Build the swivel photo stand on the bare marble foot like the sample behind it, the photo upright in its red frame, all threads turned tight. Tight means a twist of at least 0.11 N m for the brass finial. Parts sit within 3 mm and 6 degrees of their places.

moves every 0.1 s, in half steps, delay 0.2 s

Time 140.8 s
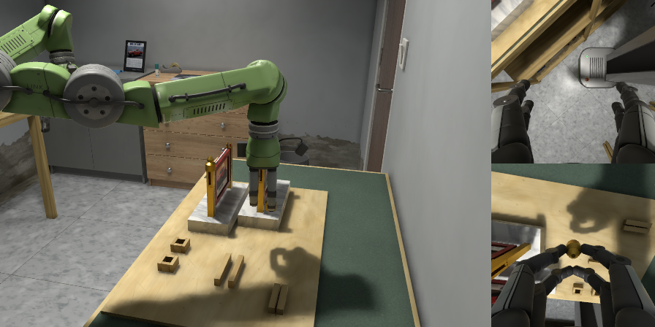C522 R510600452502600500500500400019t518484647i518518647m482505643r482494642e437540428 L391579513517596475417500444126t518574647i518426647m482426647r482574647e323548486

R440446603501442502500
R442450606501444502500
R446454607501446502500
R451460607501450502500
R460470598501456502500
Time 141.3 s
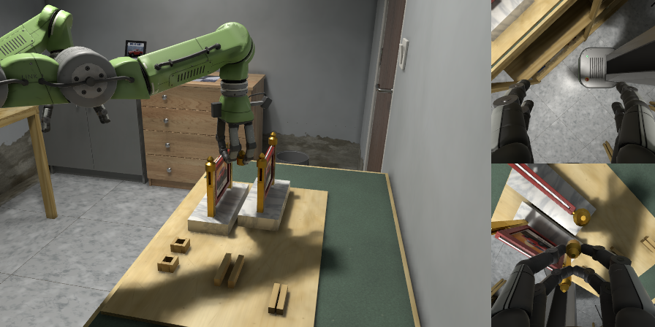C522 R494586479501600500549499413019t518484647i518518647m482505643r482494642e430534437 L391579513517596475417500444126t518574647i518426647m482426647r482574647e323548486

R469480590501464502500
R480490579500472500500
R489498566502478499500
R498506551502484499500
R505512537502488499500
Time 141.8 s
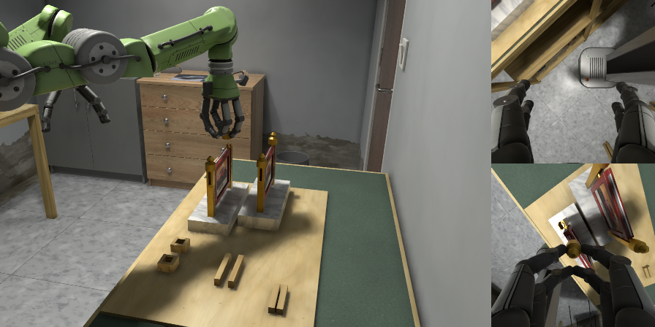C522 R486581503500600499576499435019t518483647i518518647m482505643r482494642e430527450 L391579513517595475417500444126t518574647i518426647m482426647r482574647e323548486

R507518521502492499500
R504520509
R501514502
hold
hold
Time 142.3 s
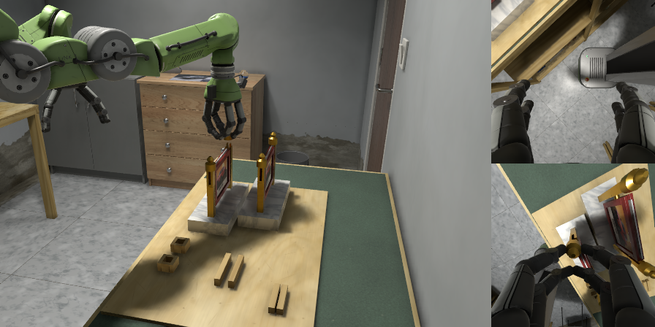C522 R487585511500600499581499441019t518484647i518518647m482505643r482494642e433526456 L391579513517595475417500444126t518574647i518426647m482426647r482574647e323548486

hold
hold
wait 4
R497500499
R498504496
R500506496
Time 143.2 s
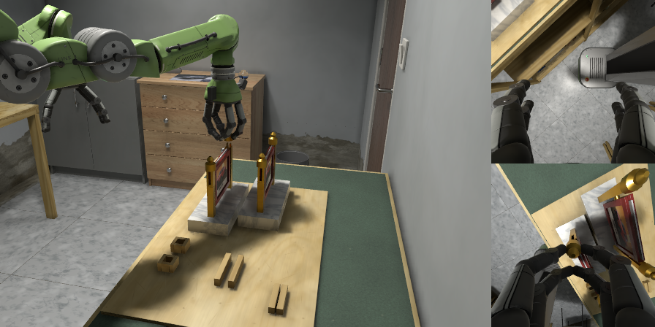C522 R488585511501600500581499441019t518484647i518518647m482505643r482494642e433527456 L391579513517595475417500444126t518574647i518426647m482426647r482574647e323548486

R500508496503500501500
R500508496
R500508496
R499506498
R498506501
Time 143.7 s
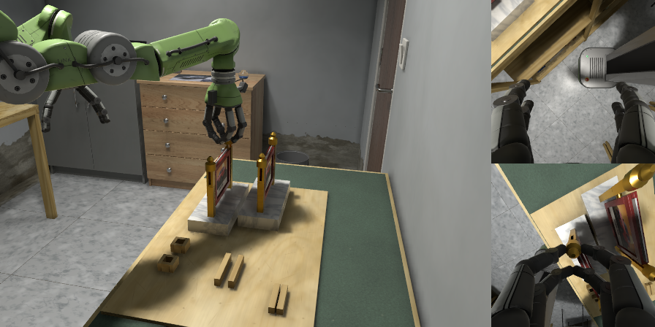C522 R488588510500600501581501441019t518484647i518518647m482505643r482494642e433528455 L391579513517595475417500444126t518574647i518426647m482426647r482574647e323548486

R498504501
R497504499
R498504496
hold
hold
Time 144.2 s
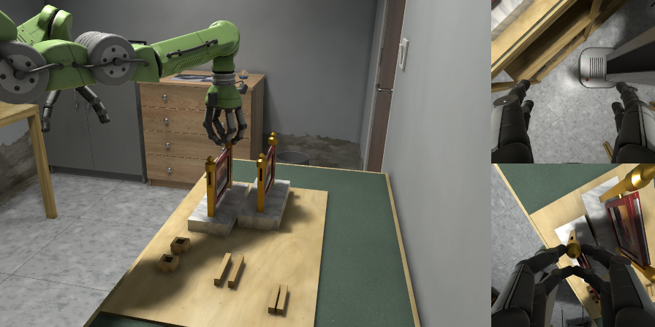C522 R488589510500600501581500441019t518484647i518518647m482505643r482494642e433529455 L391579513517595475417500444126t518574647i518426647m482426647r482574647e323548486

R496504500498522501500t500520491i500471487m500485492r500516492
R493504503498548501500t500527486i500461479m500476485r500525485
R491504508500578500500t500528485i500460477m500475483r500526484
R490504511500600500500t500529485m500474483
R493504514498610501500i500460477
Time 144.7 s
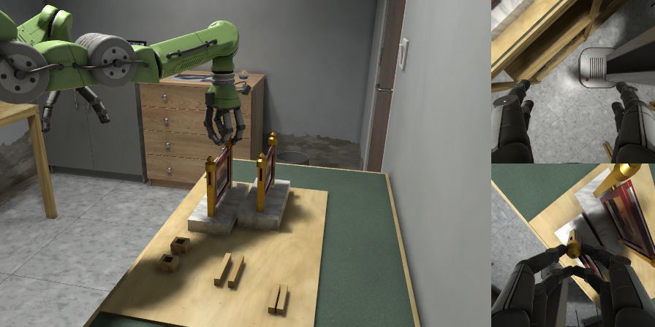C522 R487589511501600501565500424018t518484646i518518646m482505642r482495642e433529455 L391579513517595475417500444126t518574647i518426647m482426647r482574647e323548486

R496504515499612503500
R500504515501612502500
R502502514500612500500
R506504513500612500500
R508504509500612500500
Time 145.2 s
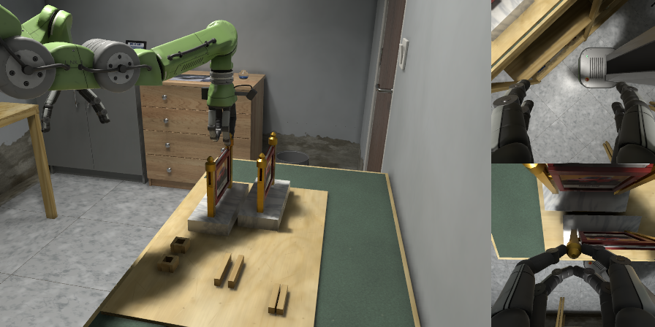C522 R487589515501600500472500404018t518484646i518518646m482505642r482495642e434532459 L391579513517595475417500444126t518574647i518426647m482426647r482574647e323548486

R511502506501612502500
R513504505501612502500
R516504502500612500500
R514502498500614500500
R515504495500614500500
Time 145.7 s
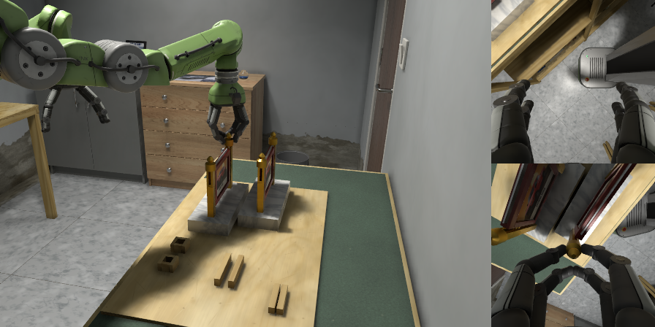C522 R490589518500600499404500472018t518484646i518518646m482505642r482495642e437533462 L391579513517595475417500444126t518574647i518426647m482426647r482574647e323548486

R514504492500612500500
R512502488500610500500
R511504486500612500500
R508504483500612500500
R505502482500612500500
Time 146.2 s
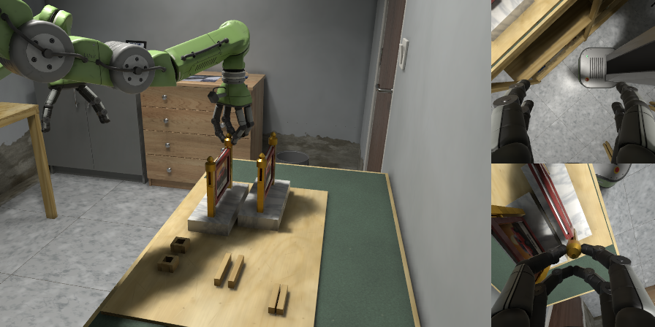C522 R494589517499600499425500567018t518484646i518518646m482505642r482495642e440534463 L391579513517595475417500444126t518574647i518426647m482426647r482574647e323548486

R502502479500612500500
R497504479500614500500
R494504481500612500500
R492502482500612500500
R488504483500612500500
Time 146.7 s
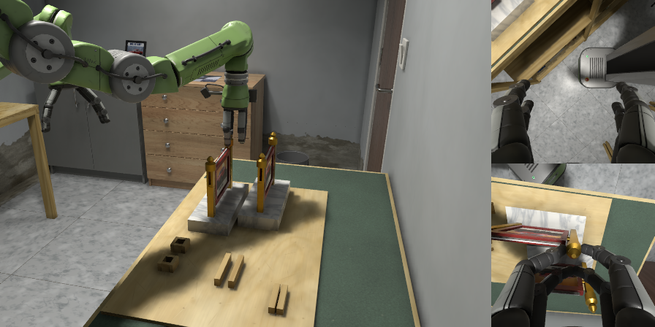C522 R495589513499600500517500598018t518484646i518518646m482505642r482495642e441538460 L391579513517595475417500444126t518574647i518426647m482426647r482574647e323548486

R487504486500608500500
R486502489500590500500
R490504491498568501500t500522490i499468485m500480488r500520489
R494504496498538501500t500508498i500488497m500493497r500507497
R497502497500510500500t500499500i500500501m500501500r500499500
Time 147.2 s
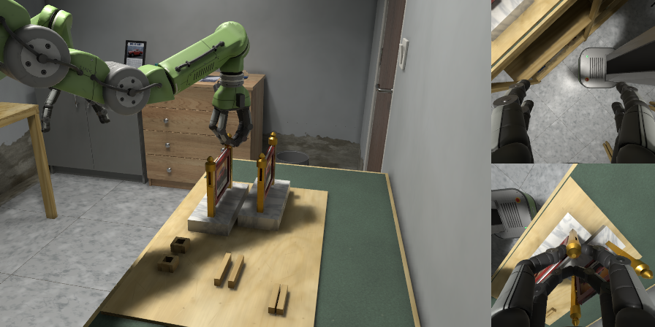C522 R493589510500600501585500552018t518484646i518518646m482505642r482495642e438543457 L391579513517595475417500444126t518574647i518426647m482426647r482574647e323548486

R502502499500480500500t500499500i500501500m500501500
R505504502498454501500t500499499i500501499m500501499r500499499
R509502505499424498500t500498499i500502499m500502499r500498499
R510498509499404498500t500495500i500505500m500507501r500492501
R507496510499394498500t500494500i500504500m500512503r500489503
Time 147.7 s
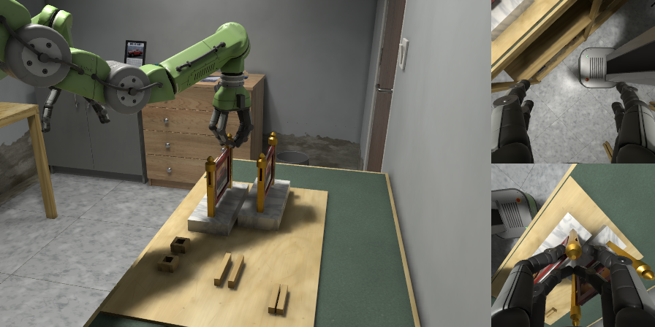C522 R493590510499600501582501558023t518482646i518521647m482507643r482492642e438543458 L391579513517595475417500444126t518574647i518426647m482426647r482574647e323548486

R504494514500392500500t500497501i500501500m500512504r500489504
R502496514500392500500m500509503r500492503
R500496515502392499500m500505501r500495501
R496498515502392499500r500497501
R493498514500392500500
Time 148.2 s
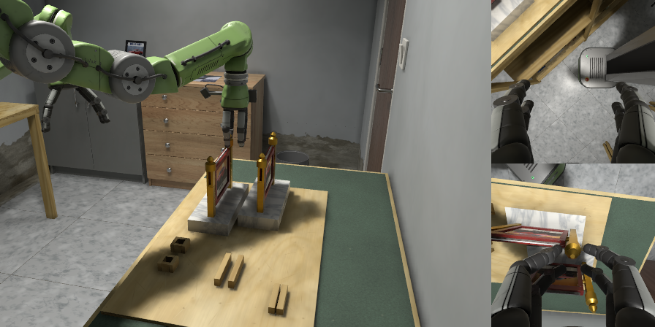C522 R495589514499600500499500600031t518476647i518524647m482520646r482480646e440538460 L391579513517595475417500444126t518574647i518426647m482426647r482574647e323548486

R490498511499392498500m500501501
R487498510502392499500r500499500
R485498506502392499500
R485498505500390500500
R481500502500392500500
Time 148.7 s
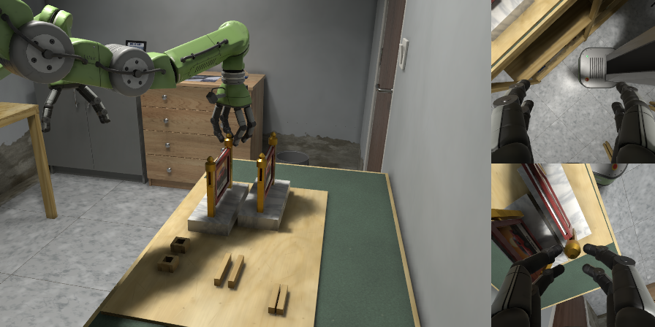C522 R493589517500600500416500554031t518477647i518523647m482523647r482477647e440535462 L391579513517595475417500444126t518574647i518426647m482426647r482574647e323548486

R482498499500392500500
R482500495500392500500
R483498492500392500500
R484498489500392500500
R485498487500390500500
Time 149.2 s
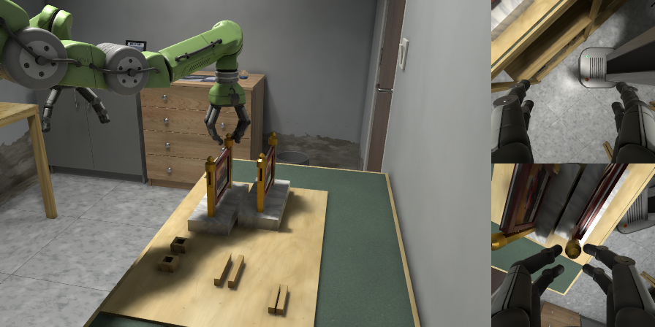C522 R489589518500600500409500459031t518477647i518523647m482523647r482477647e437535462 L391579513517595475417500444126t518574647i518426647m482426647r482574647e323548486

R488500483500390500500
R492500482500392500500
R496498482500392500500
R499498483500396500500t501504500i500497500m500496500r500503500
R500498485500414500500t501506500i500495500m500494500r500505500
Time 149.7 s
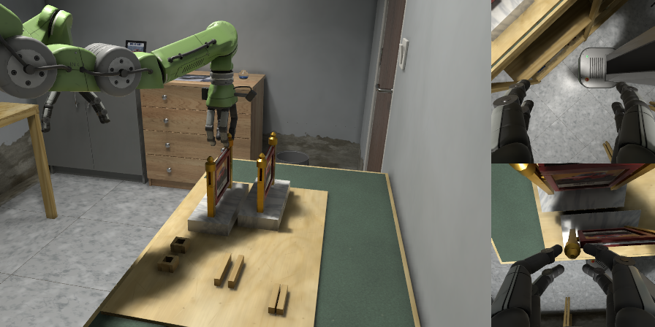C522 R486589514500600500484500401031t518477647i518523647m482523647r482477647e434534459 L391579513517595475417500444126t518574647i518426647m482426647r482574647e323548486

R501500488500436500500t500506500i500495500m500494500r500505500
R499498494500464500500t500506500i500495500m500494500r500505500
Rt500501499i500499500r500505500
Rt500506497i500492497m500492497r500506498
Rt500516493i500478490m500480490r500519491
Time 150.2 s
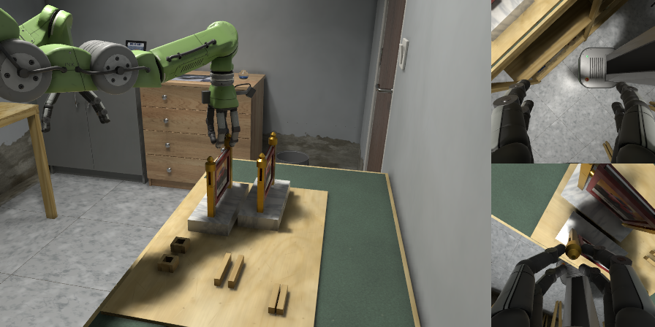C522 R487589512500600500541500409022t518482648i518520647m482516647r482482647e433533456 L391579513517595475417500444126t518574647i518426647m482426647r482574647e323548486

R500498500500504500500t500520491i500472487m500476487r500523488
R499498503500524500500t500514495i500481493m500490495r500510496
R497496503502548499500i500481493
R495496509502574499500
R497498512500596500500
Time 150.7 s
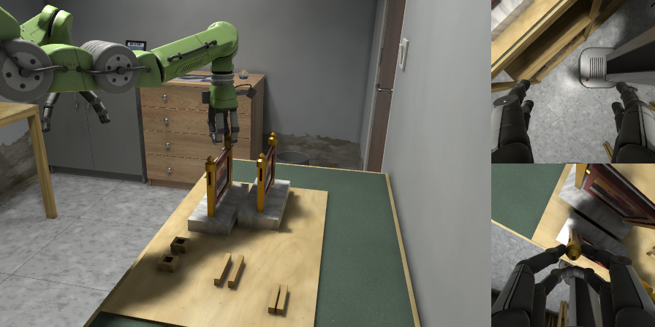C522 R487589512500600500531500405019t519484646i518519646m482504642r482493643e433533457 L391579513517595475417500444126t518574647i518426647m482426647r482574647e323548486

R501498513500606500500t500515494i500478491m500491496r500509496
R504498514500608500500t500518492i500474488m500487493r500513493
R506498513500608500500t500520491i500471486m500484491r500517491
R508498509500610500500t500523489i500467484m500481489r500520489
R511498506500610500500t500525487i500464480m500478486r500523486
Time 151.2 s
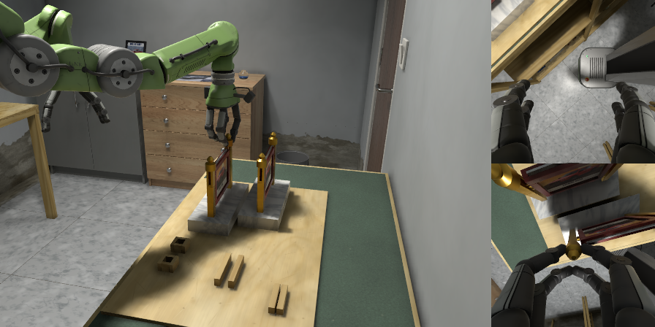C522 R487589516500600500446500416018t519484647i518518646m482504642r482493643e435535459 L391579513517595475417500444126t518574647i518426647m482426647r482574647e323548486

R513498505500608500500t500528485i500461477m500475483r500525483e513492510 Le503502501
R514498503500608500500r500525484
R513496499500610500500t500527486
R513496494500610500500m500475484
R512496493500608500500
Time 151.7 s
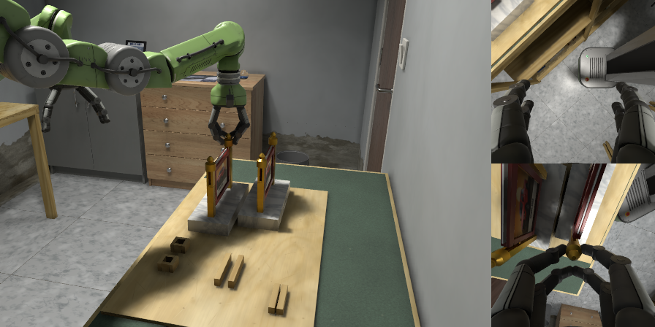C522 R491590518499600500400499499017t519484646i518518646m482504642r482494642e438535462 L391579513517595475417500444126t518574647i518426647m482426647r482574647e323548486

R511498491500608500500
R510498489499608498500
R507496486500608500500
R504496483500610500500
R501498482500610500500
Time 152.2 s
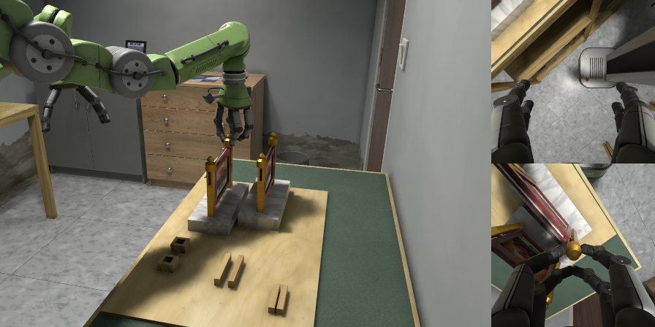C522 R494590516500600500444500583017t519484646i518518646m482504642r482494642e440536462 L391579513517595475417500444126t518574647i518426647m482426647r482574647e323548486

R499498483500608500500
R496498482500608500500
R493498484498608501500
R489498485501608502500
R488496488500604500500
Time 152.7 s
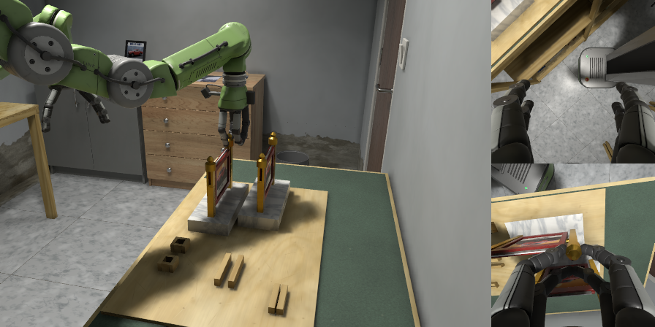C522 R494590512500600500539500592017t519484646i518518646m482504642r482494642e439540459 L391579513517595475417500444126t518574647i518426647m482426647r482574647e323548486

R489496490500586500500
R492498492500564500500t500521490i500469485m500481489r500519489
R496498495500536500500t500507497i500489496m500493497r500507497
R497496497500508500500t500499500i500501500m500501500r500499500
R500498500500478500500t500499500i500501500
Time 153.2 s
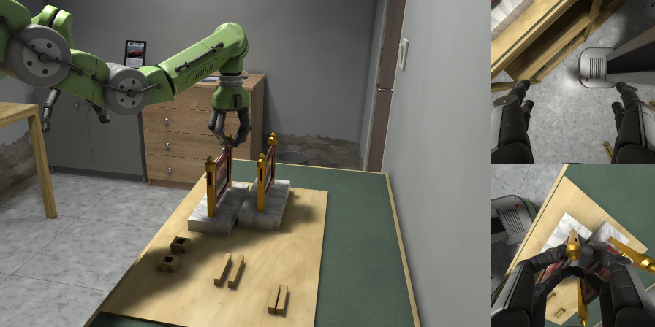C522 R492590510500600500592500539018t519484646i518518646m482504642r482494642e438544458 L391579513517595475417500444126t518574647i518426647m482426647r482574647e323548486

R505498502500454500500t500499500i500501500m500501500r500499500
R509498505500426500500t500498500i500501500m500502500r500499500
R510498507500404500500t500495500i500505500m500508501r500493501
R509498511500394500500t500495500m500512502r500490502
R506498513500392500500i500503500m500513503r500489503
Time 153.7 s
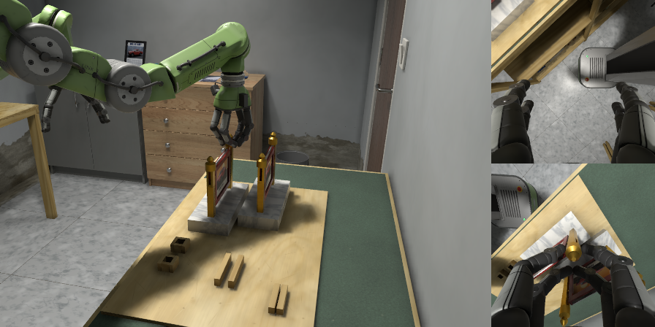C522 R493590510500600500576500564023t519481647i518521647m482506643r482491643e439542458 L391579513517595475417500444126t518574647i518426647m482426647r482574647e323548486

R502498514500390500500t500499500i500499500r500492503
R499498513502392499500m500506502r500495502
R496498515502392499500r500497501
R490500513500392500500m500502501
R490498513500392500500
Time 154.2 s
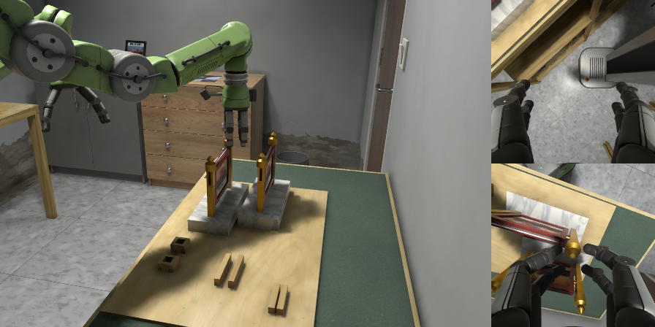C522 R495590514500600500479500598031t519477647i518523647m482521646r482479647e440538461 L391579513517595475417500444126t518574647i518426647m482426647r482574647e323548486

R487496510500392500500m500501500
R485498506500390500500
R485500505500392500500
R483498501500392500500
R480498500500392500500
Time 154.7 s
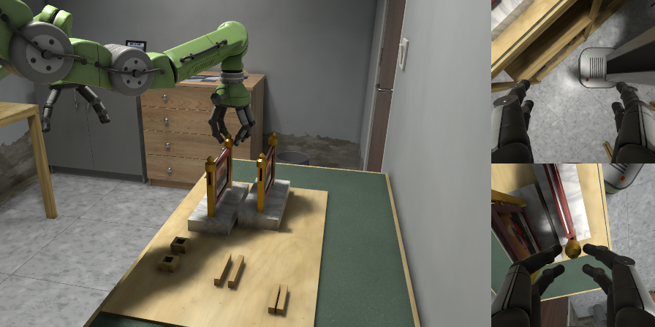C522 R492590518500600500407500536030t519477647i518523647m482523646r482478647e439535462 L391579513517595475417500444126t518574647i518426647m482426647r482574647e323548486

R481498495500392500500
R483498492500390500500
R486498489500392500500
R487500486500392500500
R489498485501392502500
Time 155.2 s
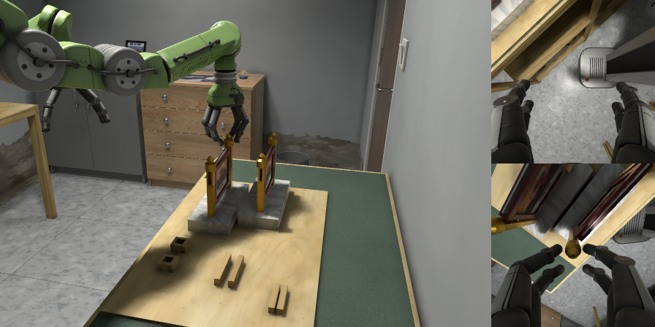C522 R488589517500600500413500450030t519477647i518523647m482523646r482478647e436535461 L391579513517595475417500444126t518574647i518426647m482426647r482574647e323548486

R492498482501392502500
R496498482500392500500
R496500482500396500500t500503500i500497500m500498500r500503500
R498498486500412500500t500505500i500495500m500495500r500505500
R501500488500436500500t500505500i500495500r500505500
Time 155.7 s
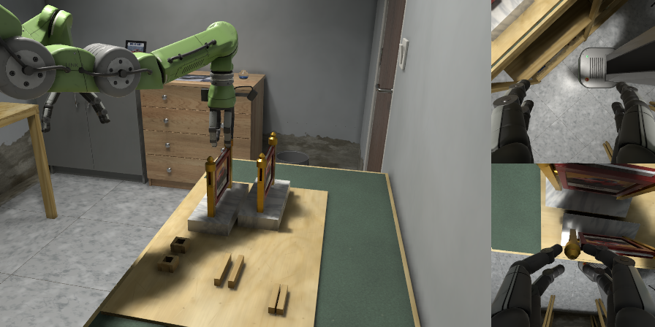C522 R486589513500600500503500400030t519477647i518523647m482523646r482478647e434535458 L391579513517595475417500444126t518574647i518426647m482426647r482574647e323548486

R501498493500466500500t500505500i500495500m500495500r500505500
R498498496500488500500t499500500i500499500m500495500r500505500
Rm500495500
Rt500511496i500484494m500487495r500513495
R497500499500504500500t500522490i500470486m500475487r500525486
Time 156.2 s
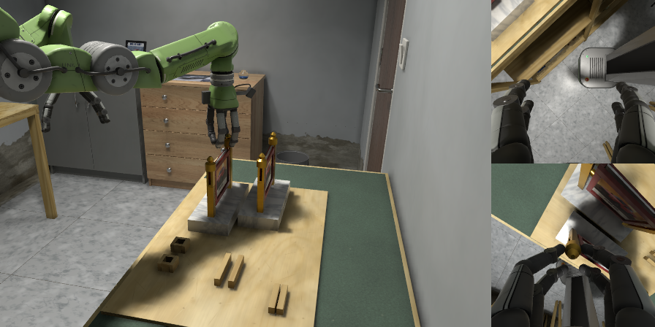C522 R487589512500600500542500409023t518481647i518519647m482516646r482485647e433533456 L391579513517595475417500444126t518574647i518426647m482426647r482574647e323548486

R498498501500522500500t500530485i500461477m500468479r500534478
R498498505502546499500t500528485i500461477m500475483r500526482
R498498510502576499500t500528486i500461477r500526484
R497498514500596500500m500475485
R500496515500606500500i500460477
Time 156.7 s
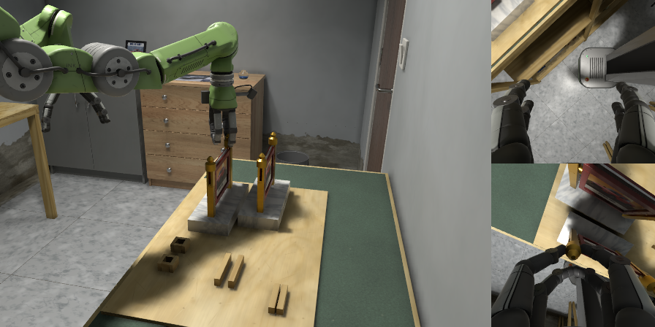C522 R486590512500600500526500404018t518484646i518517646m482505642r482496642e433534457 L391579513517595475417500444126t518574647i518426647m482426647r482574647e323548486

R504498514500608500500
R507498512500610500500
R508498509500610500500
R510498509500608500500
R513498505500608500500
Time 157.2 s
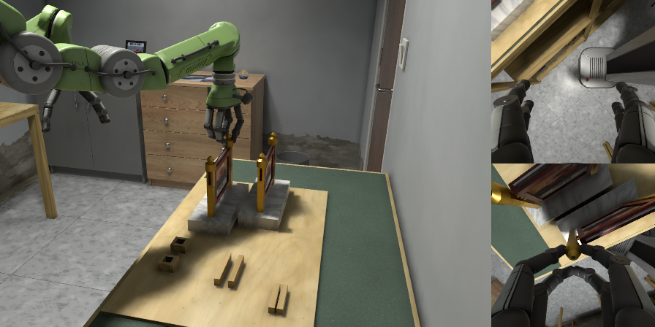C522 R487590516499600500438500422018t518484646i518517646m482506642r482496642e435536460 L391579513517595475417500444126t518574647i518426647m482426647r482574647e323548486

R514496503500608500500
R514496498499608498500
R514498496499608498500
R512498493500610500500
R513496490500610500500
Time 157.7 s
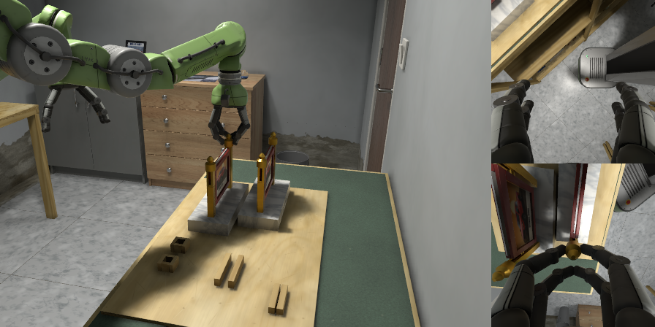C522 R492590518500600500402500518018t518484646i518517646m482506642r482496642e438536462 L391579513517595475417500444126t518574647i518426647m482426647r482574647e323548486

R510498487500608500500
R509498485500608500500t501527486i499460476m500475484
R505498482500608500500i499460476
R503498481500608500500i499460476
R498498481500608500500i499460476
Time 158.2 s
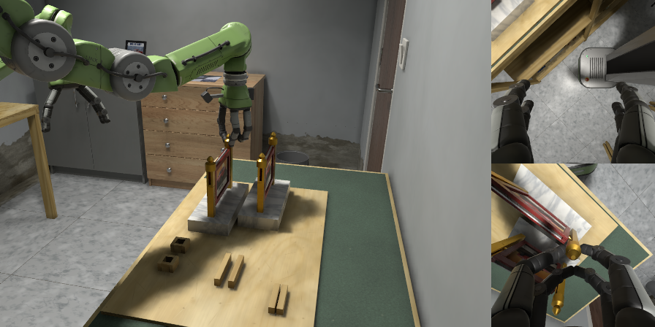C522 R495590515499600500462500592018t518484646i518517646m482506642r482496642e440537462 L391579513517595475417500444126t518574647i518426647m482426647r482574647e323548486

R495498483500610500500i499460476
R493498484500610500500i499460476
R491498484500608500500i499460476
R487498486498604501500i499460476
R487498490498588501500i499460476
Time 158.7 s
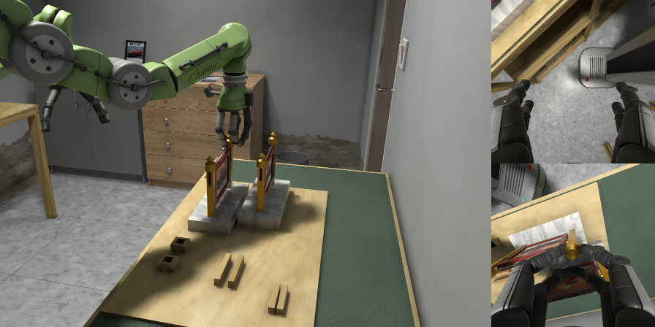C522 R494590511500600500556500583018t519484646i518517646m482506642r482496642e439541459 L391579513517595475417500444126t518574647i518426647m482426647r482574647e323548486

R490498493500564500500t500521490i499468484m500480489r500520488
R494498496500534500500t500507497i500488496m500493497r500507497
R498498496500508500500t500499500i500501500m500501500r500499500
R502498499500478500500t500499500i500501500
R504498500500454500500t500499500i500502500m500501500r500499500
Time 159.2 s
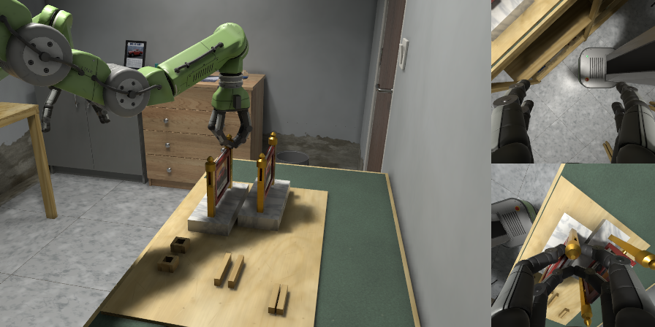C522 R492590510500600500593500538019t519482646i518518647m482506643r482495643e438544458 L391579513517595475417500444126t518574647i518426647m482426647r482574647e323548486

R507498506500426500500t500498500i500502500m500502500r500498500
R510498509500404500500t500495500i500504500m500507501r500493501
R509498511500392500500m500511502r500488502
R506498513500392500500i500502500m500511503r500488503
R502498514503392501500t499500500m500508502r500491502
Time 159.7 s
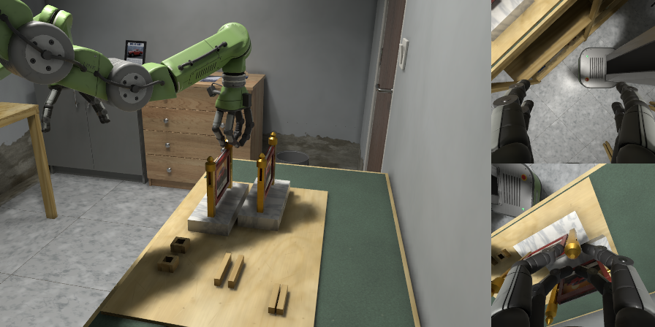C522 R495590511500600500555500583028t519478646i518522647m482511643r482490643e439542459 L391579513517595475417500444126t518574647i518426647m482426647r482574647e323548486

R500496515502392499500m500505502r500494502
R495498513500390500500m500503501
R490498513500390500500
R488498512500392500500r500499500
R487498510502392499500m500501500
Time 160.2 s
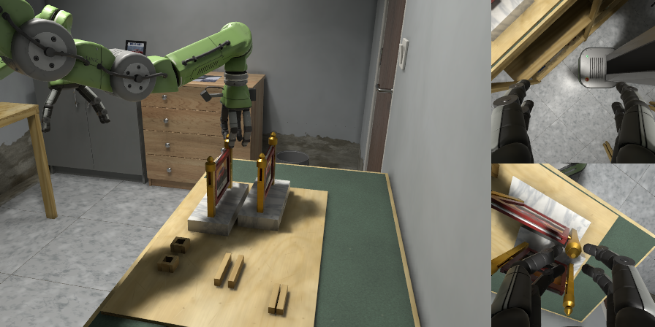C522 R495590515499600500460500592031t518477646i518524647m482522646r482478647e440537461 L391579513517595475417500444126t518574647i518426647m482426647r482574647e323548486

R485500506500392500500
R485498505500392500500
R484498503502392499500
R482500499502392499500
R481498495500392500500
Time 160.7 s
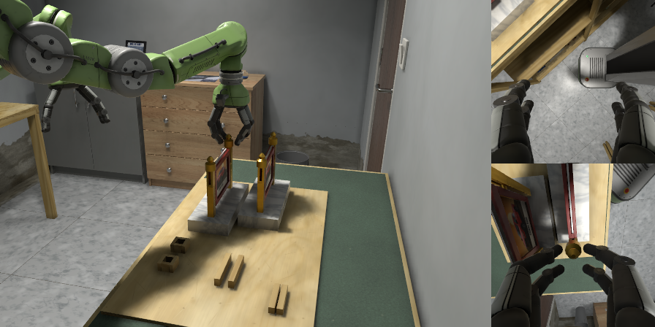C522 R492590518500600500401500517031t518477646i518524647m482523646r482477646e439536463 L391579513517595475417500444126t518574647i518426647m482426647r482574647e323548486

R482498493500392500500
R484498489500390500500
R487498486500390500500
R491498484500392500500
R493498484500392500500
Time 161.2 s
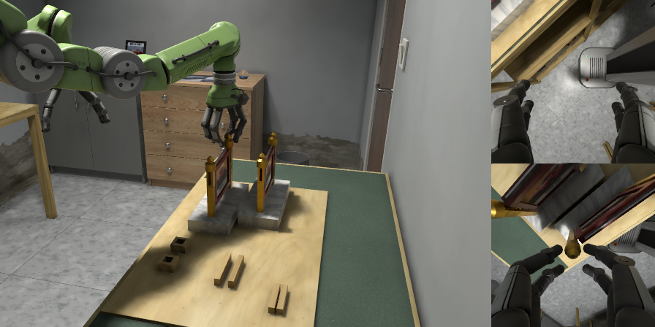C522 R487590517500600500432500427031t518477646i518524647m482523646r482477646e436536461 L391579513517595475417500444126t518574647i518426647m482426647r482574647e323548486

R496498482500392500500
R498500481500396500500
R500500485500412500500
R500498489500436500500
R499498494500466500500
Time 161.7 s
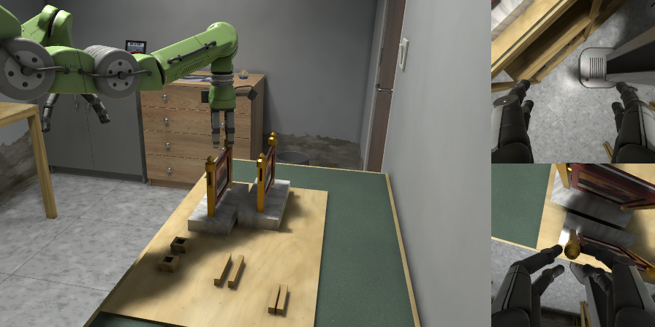C522 R487590512500600500521500402031t518477646i518524647m482523646r482477646e434535457 L391579513517595475417500444126t518574647i518426647m482426647r482574647e323548486

R498498496500488500500
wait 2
Rt500502500i500498499m500499500r500501500
Rt500503499i500494498m500495499r500505499
R497500499t500502500i500497500m500498500r500502500
Rt500504500i500496500m500496500r500504500
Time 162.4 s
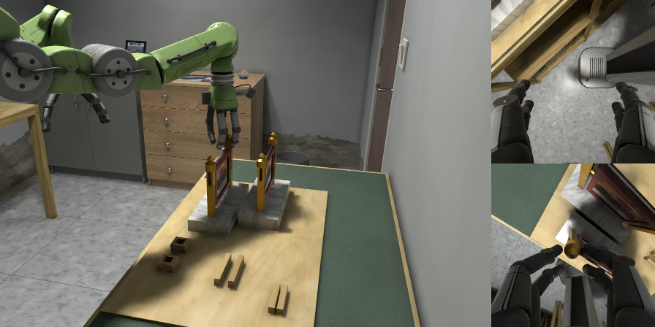C522 R487590512500600500542500409030t518477646i518523647m482523646r482477646e433535457 L391579513517595475417500444126t518574647i518426647m482426647r482574647e323548486

Ri500497501m500497501r500504501
Rt500504500i500496500m500496500
Rt500499500i500501500m500495500r500505500
Rt500506498i500490497m500491497r500509497
Rt500518492i500474488m500477489r500524488
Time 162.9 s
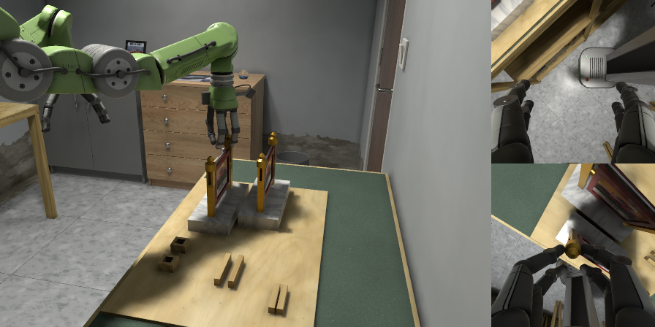C522 R487590512500600500542500409022t518481647i518519647m482518647r482483647e433535457 L391579513517595475417500444126t518574647i518426647m482426647r482574647e323548486

Rt500528486i500461478m500466479r500535478
R497498499500504500500t500530484i500459475m500470480r500530479
R496496502500522500500t501530484i500458474m500471481r500529480
R496496506502546499500
R498496510502576499500
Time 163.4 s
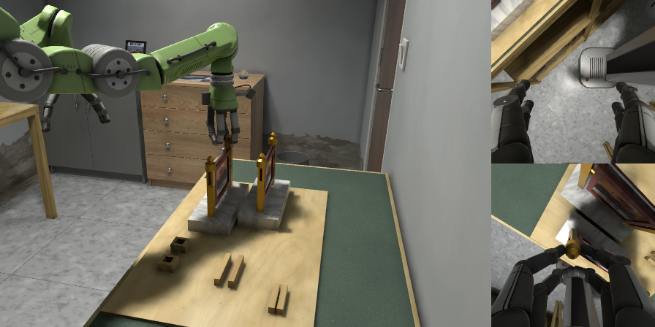C522 R486590512500600500541500409018t518483646i518517646m482505642r482496642e433535457 L391579513517595475417500444126t518574647i518426647m482426647r482574647e323548486

R499496513500596500500t500530484
R502496514500606500500
R505498515500608500500
R507496512500610500500
R508496509499610498500
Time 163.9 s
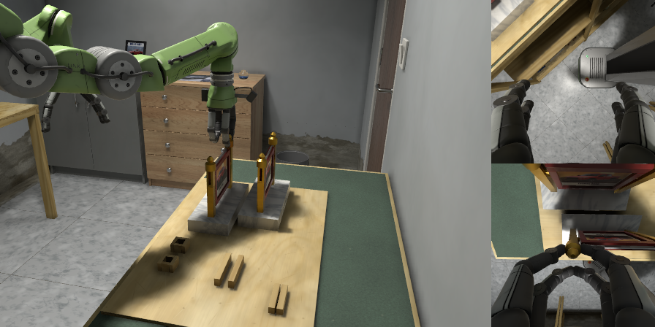C522 R486590515499600500473500404018t519483646i518517646m482505642r482496642e434536459 L391579513517595475417500444126t518574647i518426647m482426647r482574647e323548486

R512498508499608498500
R513498505500608500500
R513496501500610500500
R514496498500610500500
R515496495500610500500
